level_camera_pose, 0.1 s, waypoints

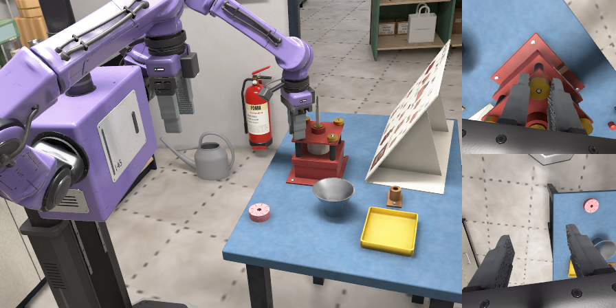R -132 342 750, 0 100 0, 22 0 98, 66. L 112 567 1071, -1 100 0, -27 0 96, 26. Base. Camera 710, -6 50 87, 99 11 0
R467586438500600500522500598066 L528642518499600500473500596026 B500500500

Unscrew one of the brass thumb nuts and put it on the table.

R467585438500600500522500598066 L528641517500600500414500550000
